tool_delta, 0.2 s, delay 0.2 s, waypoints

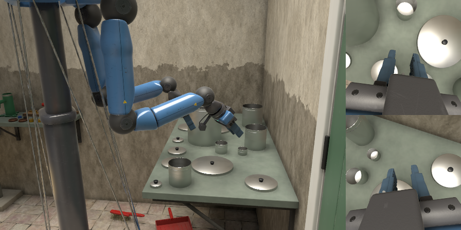R 250 414 1151, 62 74 26, 39 0 -92, 30. L 75 437 1318, 46 89 4, 9 0 -100, 30. Base. Camera 584, -1 28 96, 100 3 0

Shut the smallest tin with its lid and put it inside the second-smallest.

R500500500 L500499499500500499500 B489506433
